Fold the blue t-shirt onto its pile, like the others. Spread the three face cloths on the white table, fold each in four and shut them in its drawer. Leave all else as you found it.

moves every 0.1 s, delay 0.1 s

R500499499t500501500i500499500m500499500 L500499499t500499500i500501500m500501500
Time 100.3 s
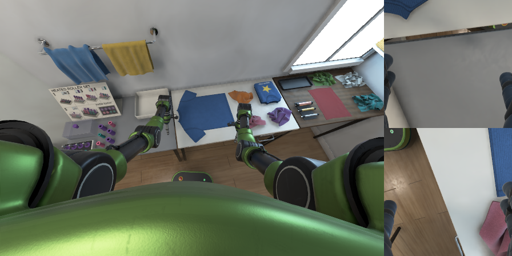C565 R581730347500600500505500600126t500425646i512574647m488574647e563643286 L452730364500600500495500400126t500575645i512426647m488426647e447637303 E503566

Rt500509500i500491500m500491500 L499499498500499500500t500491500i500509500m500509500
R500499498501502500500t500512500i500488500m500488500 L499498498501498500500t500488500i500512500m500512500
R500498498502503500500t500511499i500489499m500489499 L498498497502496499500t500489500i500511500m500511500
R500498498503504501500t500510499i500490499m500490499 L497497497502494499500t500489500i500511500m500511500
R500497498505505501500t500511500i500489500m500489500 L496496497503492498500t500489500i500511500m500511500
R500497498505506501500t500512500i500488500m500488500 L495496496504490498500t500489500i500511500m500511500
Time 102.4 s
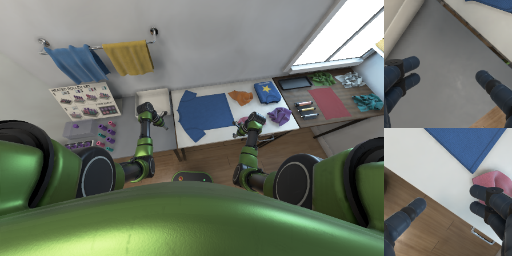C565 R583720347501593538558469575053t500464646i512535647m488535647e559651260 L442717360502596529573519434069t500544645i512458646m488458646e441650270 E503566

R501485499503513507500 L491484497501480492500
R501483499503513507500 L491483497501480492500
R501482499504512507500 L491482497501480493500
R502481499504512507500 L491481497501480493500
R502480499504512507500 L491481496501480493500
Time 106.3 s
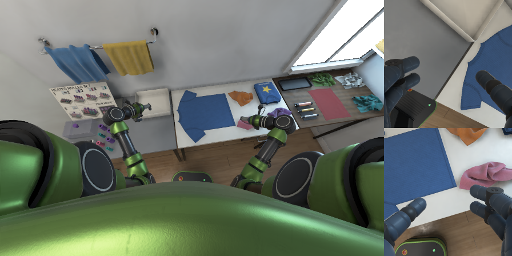C565 R586672348503581558600500495054t500464646i512535647m488535647e554652247 L424672356502593538574473561069t500544645i512457646m488457646e446652250 E503566

B516465516
R507502501 B520457519
B523450522
B525445525
B527443526
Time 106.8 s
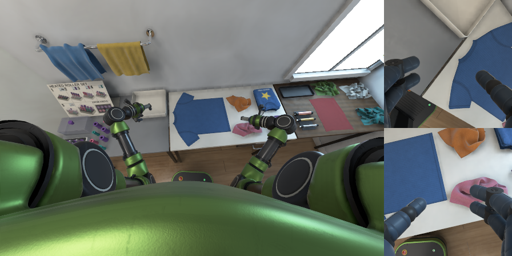C565 R586672348503581558600500495054t500464646i512535647m488535647e551652246 L424672356502593538574473561069t500544645i512457646m488457646e442652249 E503566

B528442527
B528442527
B527443526
B525447524
B522453521
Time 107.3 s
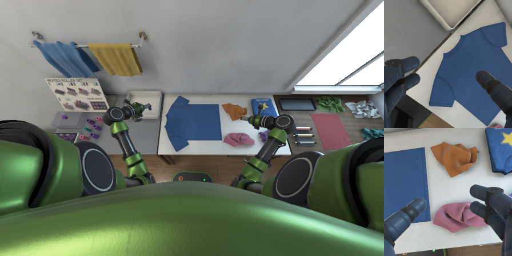C565 R586672348503581558600500495054t500464646i512535647m488535647e550652245 L423672356502593538574473562069t500544645i512457646m488457646e442652249 E503566

B518460518
B514468514
B510478510
B505488506
B504496502
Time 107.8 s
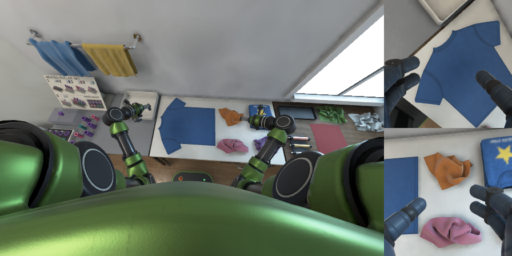C565 R585672347503581558600500495054t500464646i512535647m488535647e551652246 L422672355502593538574474562069t500544645i512457646m488457646e442652249 E503566

B512500500
B525501500
R500502504500500500500 B536500500
B543500500
B547500500
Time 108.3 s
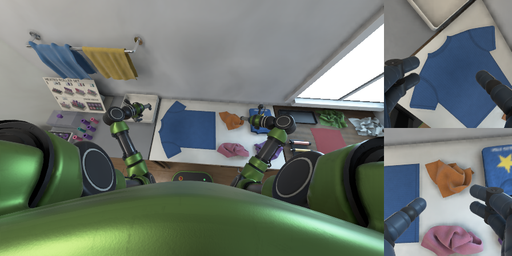C565 R586672349503581559600500495054t500464646i512535647m488535647e555652248 L424672357502592538574473561069t500544645i512457646m488457646e446652250 E503566

B545500500
R500498497 B537499500
B525500500
B512500500
hold
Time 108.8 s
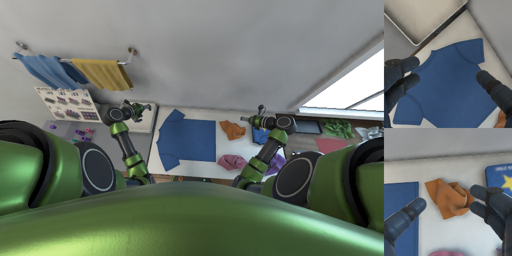C566 R586673346503581558600500495054t500464646i512535647m488535647e553652243 L423673354502593537574474562069t500544645i512457646m488457646e445652245 E503566

hold
hold
hold
hold
hold
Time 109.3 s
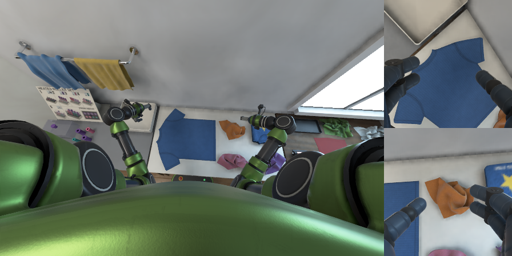C565 R586672348503581559600500495054t500464646i512535647m488535647e554652248 L423672356502593538574473561069t500544645i512457646m488457646e445652251 E503566

hold
hold
L500498496
hold
hold
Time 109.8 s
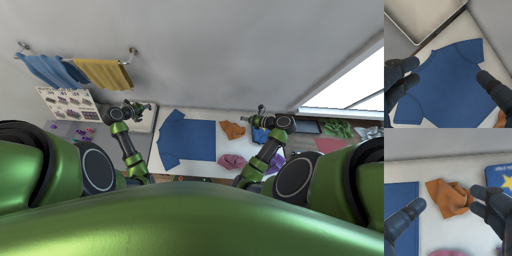C565 R586672348503581559600500495054t500464646i512535647m488535647e554652247 L424672356502593538574473561069t500544645i512457646m488457646e445652250 E503566

hold
R500501500 L500502500
R500505499e500506500 L500505499e500506500
R500511498e500512500 L500511498e500512500
R500517498e500519500 L500517498e500519500
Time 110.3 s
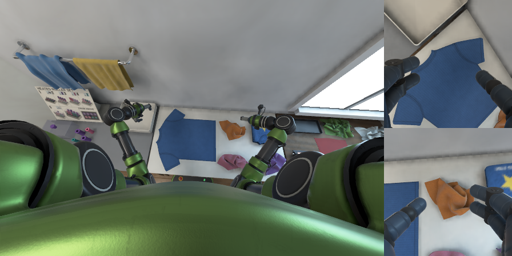C565 R586672348503581559600500495054t500464646i512535647m488535647e554651247 L424672356502593538574473561069t500544645i512457646m488457646e445651249 E503566

R500522498e500522500 L500522498e500522500
R500528499e499524499 L500528499e500524499
R500530499e499525499 L500530499e501524499
R500527499e500525499 L499527499e500525499
R500524499e500525500 L499524499e500525500
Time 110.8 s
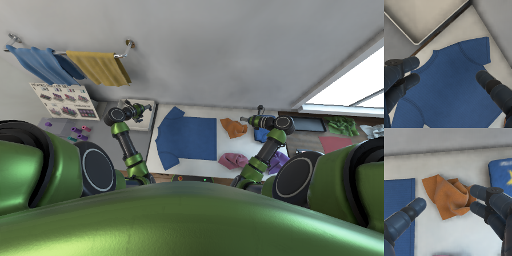C565 R586674347503581559600500495054t500464646i512535647m488535647e553651247 L424674355502593538574473562069t500544645i512457646m488457646e445651249 E503566

R500524499e500525500 L500523499e500525501
R500524499e500525500 L500524499e500525500
R499523499e500525500 L500523499e500525501
R499524499e500525500 L500524499e500525500
R500525499e500525500 L500524499e500525500
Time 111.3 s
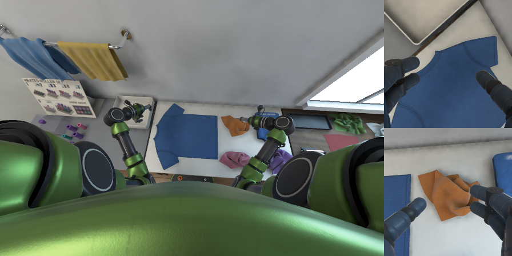C565 R586674348503581559600500495054t500464646i512535647m488535647e553651247 L424674355502593538574473561069t500544645i512457646m488457646e445651249 E503566

R500525499e500525500 L500525499e500525500
R500523499e500525501 L500524499e500525501
R500524499e500525500 L500525499e500525500
R500524499e500525500 L500524499e500525500
R500524499e500525500 L500523499e500525501
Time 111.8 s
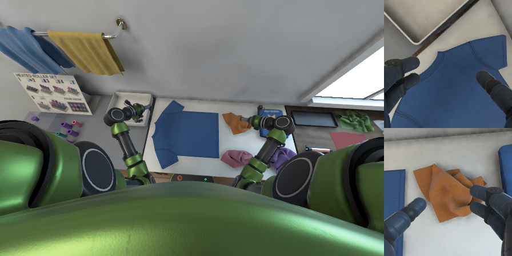C565 R586674348503581559600500495054t500464646i512535647m488535647e553651247 L424674355502593538574473561069t500544645i512457646m488457646e445651249 E503566

R500523499e500525500 L500523499e500525501
R500524499e500525500 L500524499e500525501
R500524499e500525500 L500525499e500525500
R500524499e500525500 L500524499e500525501
R500521499e501525501 L500520499e499525502
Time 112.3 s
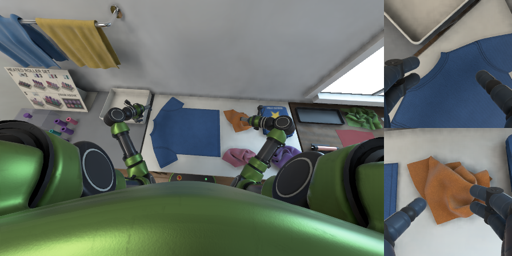C565 R586674348503581559600500495054t500464646i512535647m488535647e553651247 L424674355502593538574473561069t500544645i512457646m488457646e445651249 E503566

R500515499e501522502 L499515499e499523502
R500509499e501515502 L499509499e499515502
hold
hold
hold
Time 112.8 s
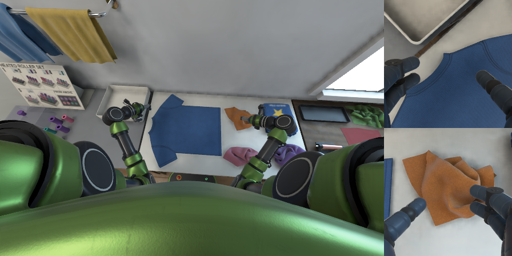C565 R586672347503581559600500495054t500464646i512535647m488535647e554652247 L423672355502593538574473561069t500544645i512457646m488457646e445652250 E503566

R495500502499500500500t500503500i500496500m500496500 L505500504499499500500t500496500i500503500m500503500
R489500506497500500500t500505500i500495500m500495500 L510500509498499500500t500488500i500512500m500512500
R482500512494500500500t500505500i500495500m500495500 L516501517497498500500t500488500i500512500m500512500
R476501517492500501500t500505500i500495500m500495500 L521502523496498499500t500489500i500512500m500512500
R470502522489500501500t500506499i500495499m500495499 L526503530494497499500t500493499i500505499m500505499
R466503524488500501500t500502500i500498500m500498500 L529504533493496499500t500497500i500502500m500502500
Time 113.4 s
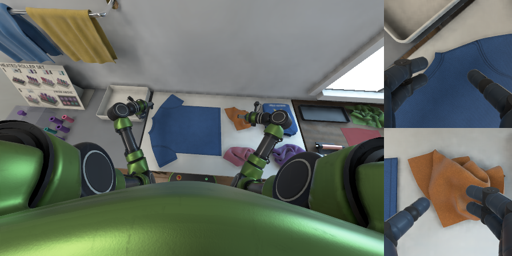C565 R580672351503585553600500495043t500469646i512530647m488530647e555652250 L428672361501594534573476564046t500532645i512469647m488469647e443652254 E503566

R465504525487500501500 L531506535493495499500t500494499i500505499m500505499
R465505525487500501500 L531507535493495499500t500487496i500510498m500510498
R467507525487500501500 L530508535493496499500t500498500i500502500m500502500
R468508524487500501500 L529510534493496499500t500505501i500497501m500497501
R470509524487500501500 L528511534493496499500
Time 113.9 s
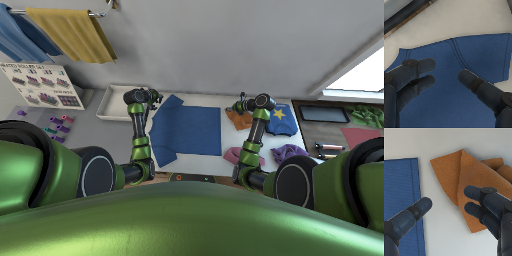C565 R565675362502594535600500495039t500471646i512528647m488528647e559650264 L442676377501597523568483571026t500521643i512477645m488477645e441650270 E503566

R472510524487500501500 L527512533493496499500
R474512524488500501500 L526513533493496499500
R475514523489500501500 L525515532493496500500
R477519522490500501500 L523518531494496500500
R478524520491500501500 L522521529494497500500
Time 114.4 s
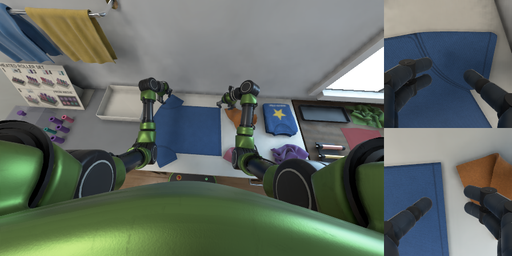C565 R552681373501599515600500495039t500471646i512528647m488528647e558645280 L454682392501599510563491577038t500528645i512473646m488473646e443645287 E503566

R481526518492500501500 L519523526494498500500
R485525515493500501500 L516523522495498500500
R489520512495500500500 L512519516496498500500
R493515508497500500500 L508513511
R496508503 L504507505
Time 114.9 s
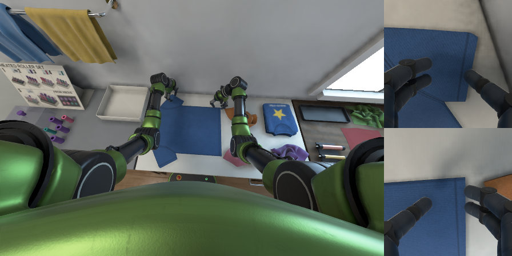C565 R544692381500600501600500495039t500471646i512528647m488528647e556640293 L463692403500600501560499580038t500528645i512473646m488473646e447637302 E503566

L502502501500500500500
hold
hold
hold
hold
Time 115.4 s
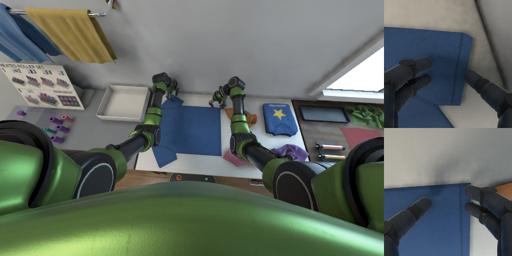C565 R543694382500600500600500495039t500471646i512528647m488528647e556639294 L464694405500600500559500580038t500528645i512473646m488473646e447636304 E503566

hold
R500499500
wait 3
R500501499 L500501499
R500503499 L500502499
R499505498 L499504499
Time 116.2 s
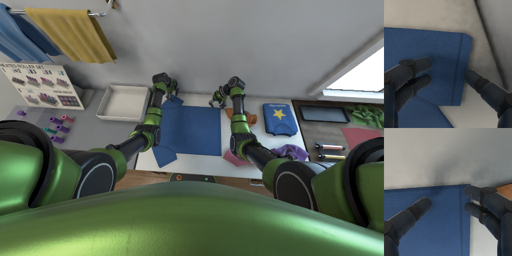C565 R543694382500600500600500495039t500471646i512528647m488528647e556639295 L464695405500600500559500580038t500528645i512473646m488473646e447636304 E503566

R499506497 L499506498
R499507497 L499507498
R499507497 L499507497
R499507498 L500507498
R499506498 L500507498
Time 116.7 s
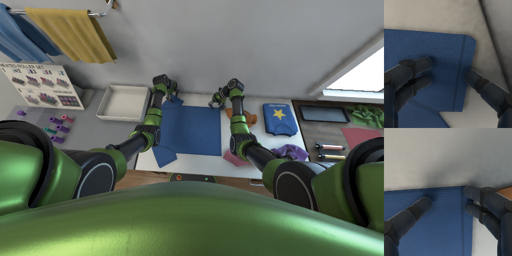C565 R543698382500600500600500495039t500471646i512528647m488528647e556639294 L463698404500600500559500580038t500528645i512473646m488473646e447636304 E503566

R499505498 L500506498
R499506497 L499507498t500501501
R499506498
Li500500501m500500501
hold
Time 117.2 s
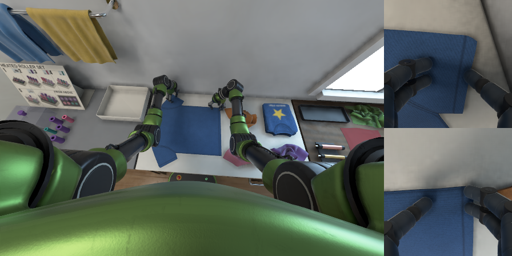C565 R542698383500600501600500495039t500472645i512528647m488528646e556639295 L463698405500600500559500580038t500528645i512473646m488473646e447636305 E503566

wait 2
Ri500499499
hold
R499505498t500505500i500495500m500495501 Lt500495500i500505500m500505500
R498504498 L499505497
R497502498t500505500 L498503496
R496502498t500505500i500495500m500495500 L498503495t500495500i500504500m500504500
R496502498t500505500i500495500m500495500 L497503495i500504500m500504500
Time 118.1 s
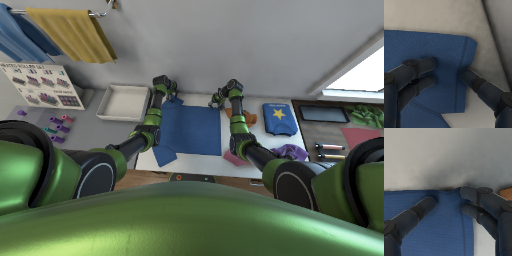C565 R542698382500600501600500495029t500477645i512523647m488524647e556639295 L463698405500600500559500580030t500524645i512477646m488477646e447636305 E503566

R496502498t500505500i500495500m500495500 L497503494t500496500i500504500m500504500
R496502499t500504500i500495500m500496500 L497503494t500496500i500504500m500504500
R496502499t500504500i500495500m500496500 L497503495t500496501i500504501m500504501
R496502499t500504500i500495500m500496500 L497503495t500496501i500503501m500503501
R496502499t500504500i500495500 L497503495t500496501i500504501m500504501
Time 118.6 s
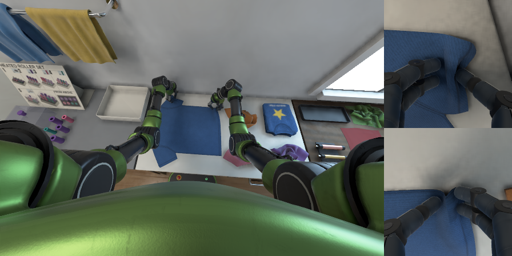C565 R540698382500600501600500495016t500484645i512516647m488517646e555639294 L462698403500600500559500580017t500518645i512483646m488483646e446637303 E503566

R496502499t500504500i500495500m500496500 L497503495t500495500i500505500m500505500
R496502499t500504501i500495500m500497501 L497503495t500494500i500505500m500505500
R497502499t500504501i500495500m500497501 L497503495t500494500i500505500m500505500
R498502499t500504500i500495500m500496500 L498503496t500495500i500505500m500505500
Rt500505500i500495500m500496500 Lt500495500i500505500m500505500
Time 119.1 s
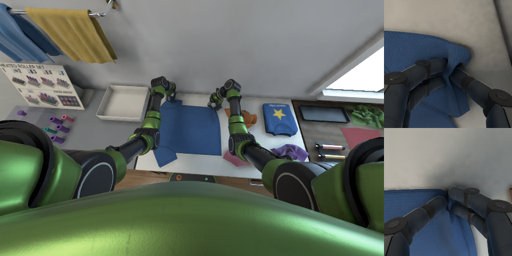C565 R539698382500600501600500495004t500490646i512509647m488512646e555639294 L461698402500600500559500580003t500510646i512490647m488489647e446638301 E503566

Rt500505500i500495500m500496500 Lt500494500i500505500m500505500
Rt500505500i500495500m500496500 Lt500499500i500506500m500506500
Rt500500499i500494499m500495500 Li500506499m500507499
Rt500500499m500495500 Li500507499m500502499
Rm500494499 Lt500490496i500506497m500506497
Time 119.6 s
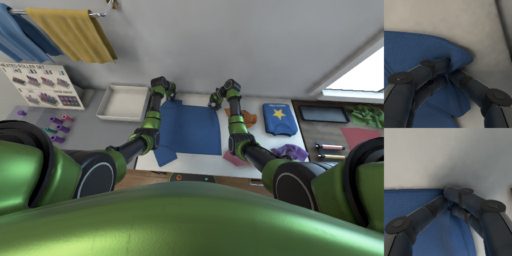C565 R538698382500600501600500495000t500492646i512503647m488509647e555639295 L461698402500600500559500580000t500510647i512494648m488493648e446638301 E503566

Ri500499500m500499500 Lt500480490i500512493m500513493
Rt500511495i500492496m500493496 Lt500473484i500519489m500520489
Rt500520490i500486492m500486493 Lt500473484i500520489m500521489
Rt500525485i500481489m500481490 Lm500520490
hold
Ri500485491 L500503498
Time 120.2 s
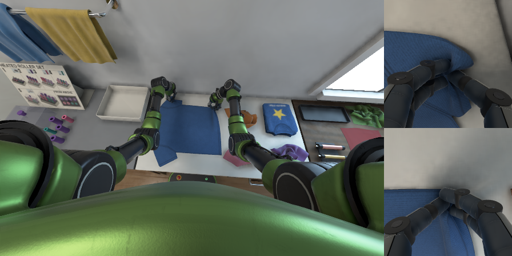C565 R538698382500600500600500495000t500493645i512498645m488507646e554639294 L461698402500600500559500580000t500507645i512494646m488494646e446638301 E503566

Rt500522487
hold
R500500499 L500501498500500500500
R500498498502500500500 L500497497501500500500
R500495498504500500500 L499491497503500500500
R500491497506500500500 L499484495505500499500
R500488495508500500500 L499477493507500499500
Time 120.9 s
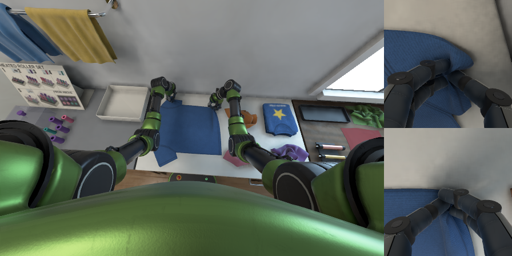C565 R538698381500600502600500495000t500494644i512497644m488507646e554640292 L461697401500600501559499580000t500507645i512494646m488494646e446639299 E503566

R499487493510500499500 L499474488508500499500
R499487491511500499500 L499473485509500500500
R499487490512500499500 L499474482509500500500
R500487489512500500500 L499476479510500500500
R499488488511500500500 L499477476509500499500
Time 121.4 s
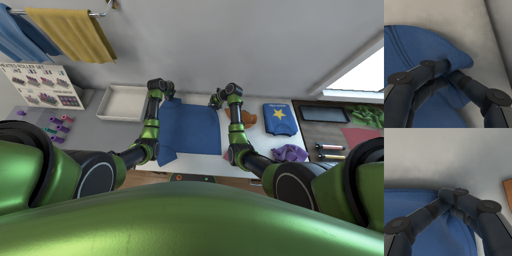C565 R538692379501598518600500495000t500494644i512497644m488507646e554645282 L461686396501599514559488580000t500507645i512494646m488494646e445645289 E503566

R499489487511500499500 L499480473509500499500
R499491485511500499500 L498482471509500499500
R499493484512500499500 L498485468509500500500
R499494483512500500500 L498487466509500500500
R499495484511500500500 L498491466509500500500
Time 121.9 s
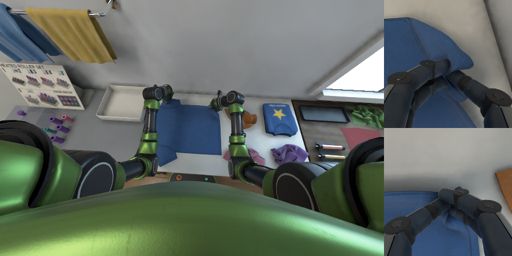C565 R538688374502594535600500495000t500494644i512497644m488507646e554649268 L460677385502596529559476577000t500507645i512494646m488494646e444650271 E503566

R499497484510500500500 L498494469509500499500
R499498487509500499500 L498497473507500499500
R499499490507500499500 L499499480505500500500
R499499493 L500500486503500500500
R499500496502500500500 L500500493
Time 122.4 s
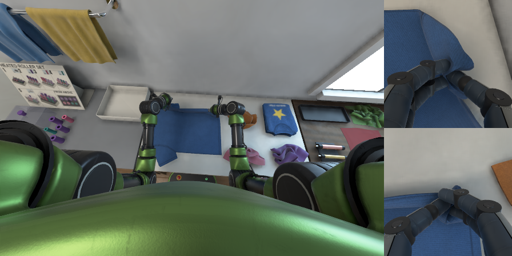C565 R537686368503587549600500495000t500494644i512497644m488507646e554652255 L459674372502591540559466573000t500507645i512495646m488494646e444652254 E503566

R500500498
hold
hold
hold
hold
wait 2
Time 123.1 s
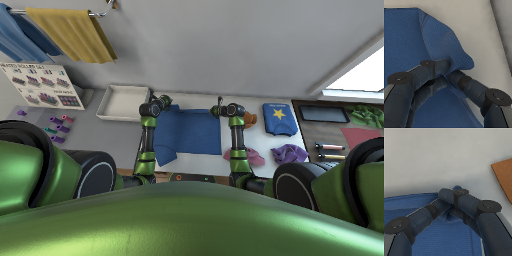C565 R537686368503586550600500495000t500494644i512497644m488507646e554652253 L459674371502591541559465573000t500507645i512495646m488494646e443652251 E503566

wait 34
R500499497502500500500 L500500495502500500500
R499500495503500500500 L499500490503500500500
R499501491506500500500 L499502482505500500500
R499501489508500500500 L499504477506500499500
R499503486509500499500 L499507473508500499500
R499504486510500499500 L499510472508500499500
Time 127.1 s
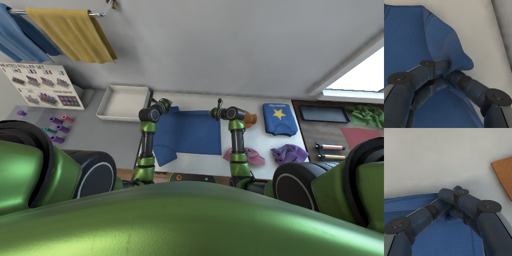C565 R537687365503583555600500495000t500494644i512497644m488507646e554652248 L459675366503589546559461571000t500507645i512495646m488495646e443651243 E503566

R499505487511500499500 L499512473509500500500
R499507488511500500500 L499515475509500500500
R499508489511500500500 L499517477509501499500
R499509489511500500500 L499520479509501499500
R499510491511500499500 L498521482509500499500
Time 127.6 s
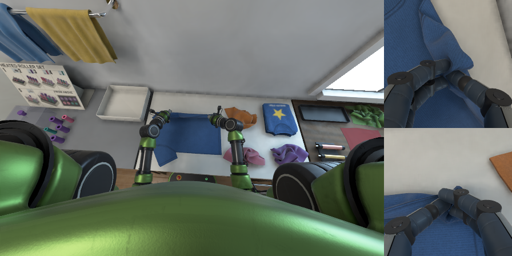C565 R536689361503573568600500495000t500494644i512497644m488507646e554651235 L458681355504582558559452565000t500507645i512495646m488495646e442648225 E503566

R500511492511500499500 L499522485509500500500
R500511494510500499500 L499523489508500500500
R500510495509500500500 L499522492507500500500
R500508497507500500500 L499518496506499500500
R500506498505501500500 L500513498505499500500
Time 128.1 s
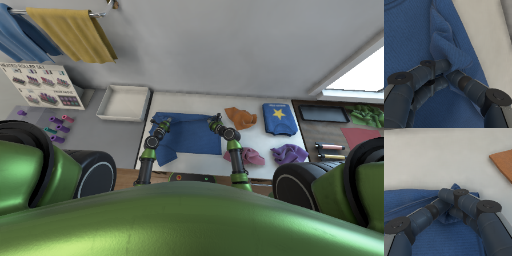C565 R536694358504561579600500495000t500495644i512497644m488507646e554650227 L458691349504574568558443558000t500507645i512495646m488495646e442644216 E503566

R500504499 L500507499
R500502500502500500500
R500500500
hold
hold
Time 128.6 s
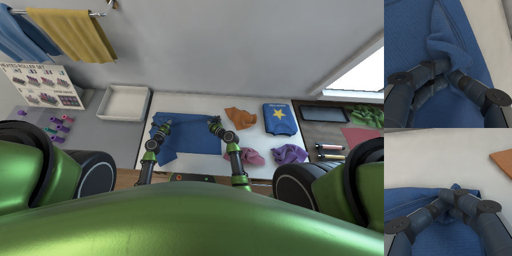C565 R536695358505557582600500494000t500495644i512497644m488507646e555649226 L458694349504571571558441556000t500507645i512495646m488495646e442644216 E503566

hold
hold
hold
L501500501
hold
hold
hold
L500499499
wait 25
R500500499502500500500 L500500497501501500500
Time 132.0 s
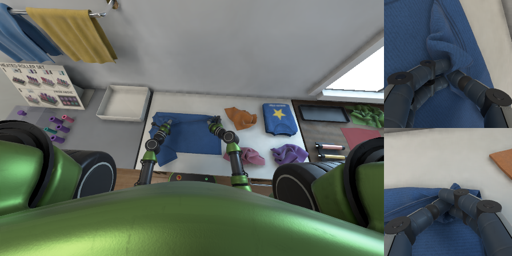C565 R536695357505557582600500494000t500496643i512498644m488506646e555649226 L458694349504571571558441556000t500507645i512495646m488495646e442644216 E503566

R500500498506500500500 L500500493503501499500
R500501497509500499500 L499501490504500499500
R500501496510500499500 L499500489505500500500
R500500497510500499500 L499500489505500500500
R500500497509500500500 L499500491505500500500
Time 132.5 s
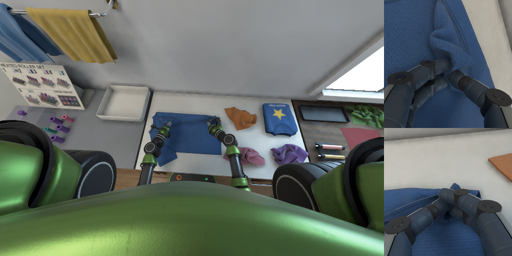C565 R536696357505548588600500494000t500496643i512498645m488506646e555649224 L458695346505567574558438553000t500507645i512495646m488495646e442643213 E503566

R500500498506500500500 L500500495
R500500499 L500500497
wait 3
Rt500517490i500488493m500484492 L500500500t500478487i500517491m500516491
Rt500505496i500501498m500495496 Lt500492494i500504496m500504496
Rt500491501i500514501m500506500 Lt500508499i500490500m500490500
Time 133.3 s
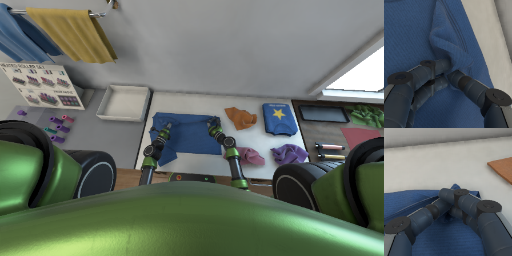C565 R536695356505542591600500494000t500496643i512498645m488506646e555648222 L458695344505564576558436551000t500507645i512495646m488495646e442642211 E503566

Rt500486503i500514502m500510501 Lt500515501i500485501m500485501
Rt500485503i500515502m500511501 Lt500517502i500484501m500484501
Rt500492502m500507501 Lt500510501i500491500m500491500
Rt500498500 Lt500503500i500497500m500495500
Lm500496501
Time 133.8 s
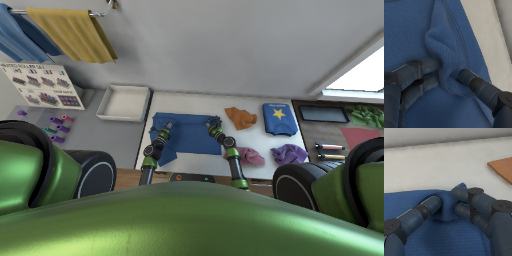C565 R536695356505542591600500494017t500481646i512515646m488516646e555648222 L458695344505564576558436551025t500523646i512479646m488481646e442642211 E503566

Lt500499500m500496501
Lm500495501
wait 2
R500500498 L500500499499500500500m500494502
R500500496 L500500498497500500500
R500500493 L500501497494500500500
R499499489 L500501495491500500500
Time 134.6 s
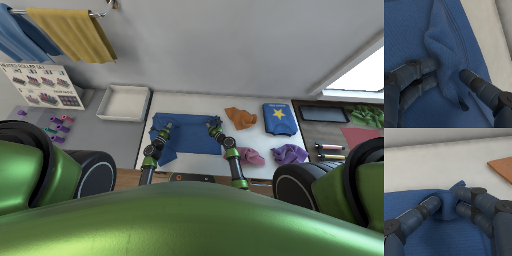C565 R536696356505542591600500494018t500482645i512517646m488517646e555648222 L458694344505566575558437552026t500522645i512479646m488480646e442642211 E503566

R499499486 L499501493488500501500
R499499485 L499500490486500501500m500494501
R499500485498500500500 L499500489485500501500
R499499486496500500500 L499500488485500501500
R499498487495500500500 L498501487485500501500m500495501
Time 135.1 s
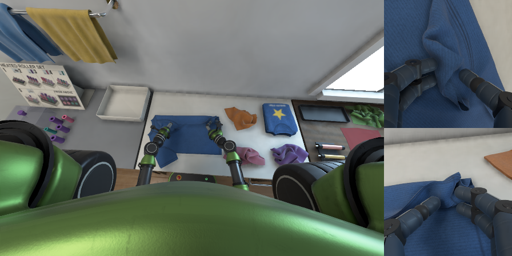C565 R536696350505543590600500494018t500482645i512517646m488517647e556647217 L458695340504578562559448562026t500522645i512479646m488479647e442642211 E503566

R499498488494500500500 L498501485485499501500
R499497489494500500500 L498501484485499501500
R499497489493500500500 L498500482485499501500m500497501
R500497489494500501500 L498500481485500501500
R500497491494500501500 L498500480486500501500m500499501
